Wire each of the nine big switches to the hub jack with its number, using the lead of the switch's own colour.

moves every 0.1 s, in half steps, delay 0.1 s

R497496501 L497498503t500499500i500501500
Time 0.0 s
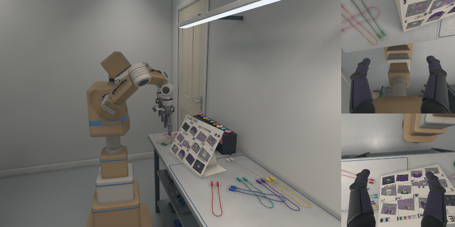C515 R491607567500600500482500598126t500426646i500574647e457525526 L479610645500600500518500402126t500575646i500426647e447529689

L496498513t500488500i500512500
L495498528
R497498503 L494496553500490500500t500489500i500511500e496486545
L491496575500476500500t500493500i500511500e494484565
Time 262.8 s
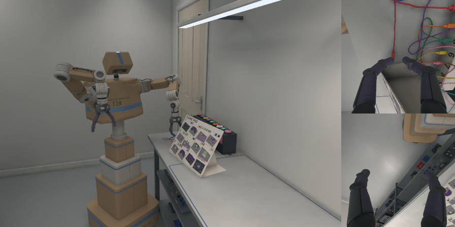C515 R395608581500600500569500573126t500426646i500574647e341524584 L506651663505600502596494527019t500518646i500483647e503553708

L490524486498508499500
L495512496
hold
L499498504
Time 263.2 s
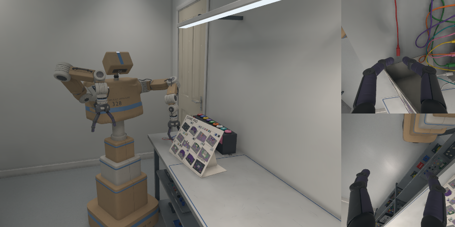C515 R395608581500600500569500573126t500426646i500574647e341524584 L504656658505600501598495517019t500518646i500483647e501557704

hold
hold
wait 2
L501498504
hold
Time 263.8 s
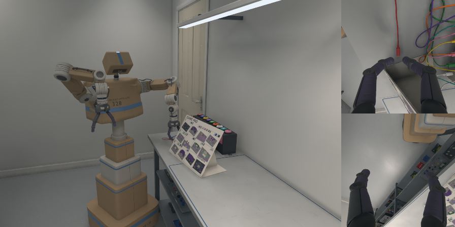C515 R395608581500600500569500573126t500426646i500574647e341524584 L504656658505600500598495518019t500518646i500483647e501557704

hold
hold
L499508502500502500500
L499520502
L502532501500504500500
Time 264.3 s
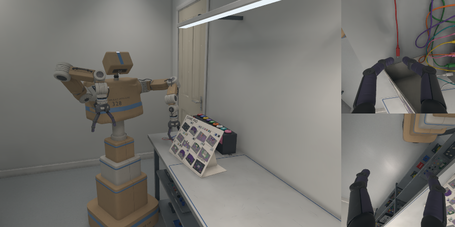C515 R395608581500600500569500573126t500426646i500574647e341524584 L504657658505600500598495517019t500518646i500483647e502558704

L502538501
L501540503500502500500
L501540503
L501530503
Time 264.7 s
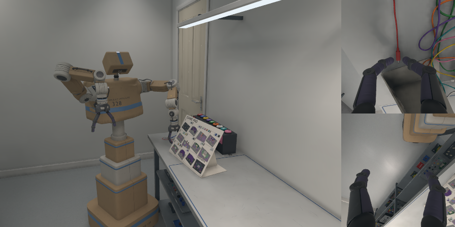C515 R395608581500600500569500573126t500426646i500574647e341524584 L504666658505600501599495515019t500518646i500483647e501564702

L499520502
L499512502
L499504502
hold
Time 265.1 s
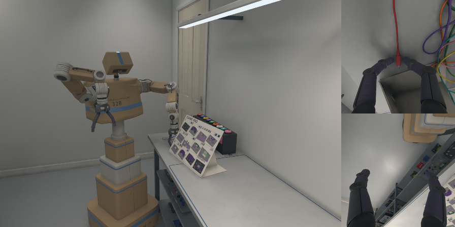C515 R395608581500600500569500573126t500426646i500574647e341524584 L504671657505600501599495515018t500518646i500483646e500568701

L501502503t500496500i500504500
hold
L501502504500500500500t500496500i500503501
L501500504t500496500i500503501
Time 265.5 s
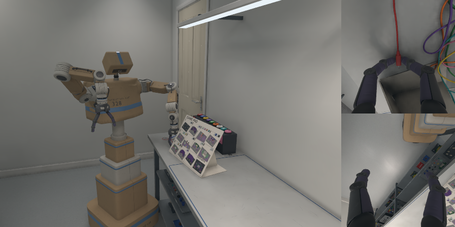C515 R395608581500600500569500573126t500426646i500574647e341524584 L504671657505600501599495515011t500515646i500487646e500568701

Lt500496500i500503501
Lt500499500i500499500
Lt500486493i500521490
Lt500473484i500538475
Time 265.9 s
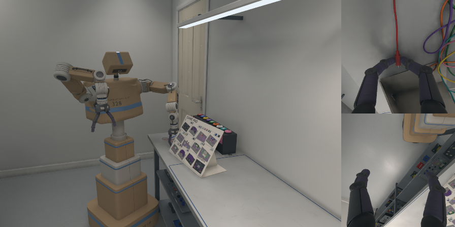C515 R395608581500600500569500573126t500426646i500574647e341524584 L504671657505600501599495514009t500512646i500487646e500568701

Lt500468479i500544467
hold
hold
L499484504
L498466506500498500500i500543467e502474501
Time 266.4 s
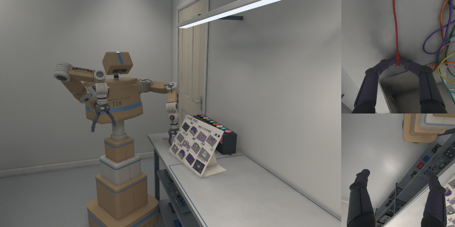C515 R395608581500600500569500573126t500426646i500574647e341524584 L504671657505600501599495515004t500510645i500489645e500568701

L498450506497492501500
L498442508497486501500
L500436513499482502500
L503434522499476504500
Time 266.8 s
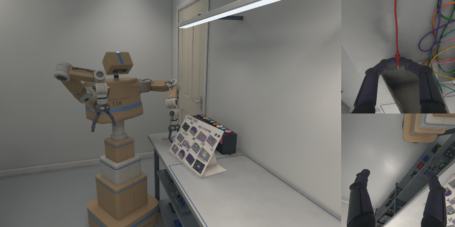C515 R395608581500600500569500573126t500426646i500574647e341524584 L504662658505600500598496520004t500510645i500489645e502561704

L506432540494466505500
L511430558494456505500
L518442575494446505500e529468589
L522454591492438506500e528478605
